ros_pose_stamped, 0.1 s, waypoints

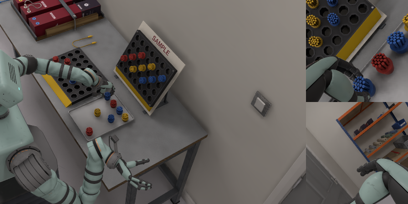R 387 -424 1234, 89 -45 -8, -46 -89 0, 81, tips 13 -10 103, 18 89 104, 3 90 105. L 579 244 840, 4 0 -100, -100 3 -4, 26, tips 12 -18 104, 20 -57 105, 5 -58 105. Base. Camera -73 -952 2491, 40 49 -78, 85 -52 11
right_pose: {position: {x: 0.3867, y: -0.4235, z: 1.2336}, orientation: {x: 0.715, y: -0.172, z: 0.659, w: 0.159}}
right_gripper: {position: 0.0806}
right_thumb: {thumb_x: 0.0126, thumb_y: -0.0103, thumb_z: 0.1033}
right_index: {index_x: 0.0178, index_y: 0.0890, index_z: 0.1043}
right_middle: {middle_x: 0.0034, middle_y: 0.0896, middle_z: 0.1053}
left_pose: {position: {x: 0.5789, y: 0.2435, z: 0.8399}, orientation: {x: -0.696, y: 0.718, z: -0.012, w: 0.012}}
left_gripper: {position: 0.0265}
left_thumb: {thumb_x: 0.0124, thumb_y: -0.0184, thumb_z: 0.1045}
left_index: {index_x: 0.0201, index_y: -0.0573, index_z: 0.1052}
left_middle: {middle_x: 0.0054, middle_y: -0.0576, middle_z: 0.1055}
base: {forward: 0.0000, left: 0.0000, turn_left: 0.000}

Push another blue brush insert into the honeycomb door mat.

right_pose: {position: {x: 0.3865, y: -0.4226, z: 1.2339}, orientation: {x: 0.715, y: -0.172, z: 0.659, w: 0.159}}
left_pose: {position: {x: 0.5749, y: 0.2524, z: 0.8740}, orientation: {x: -0.694, y: 0.719, z: -0.014, w: 0.017}}
left_gripper: {position: 0.0086}
left_thumb: {thumb_x: 0.0135, thumb_y: -0.0306, thumb_z: 0.1020}
left_index: {index_x: 0.0194, index_y: -0.0539, index_z: 0.1042}
left_middle: {middle_x: 0.0053, middle_y: -0.0522, middle_z: 0.1039}
base: {forward: 0.0000, left: 0.0002, turn_left: 0.000}
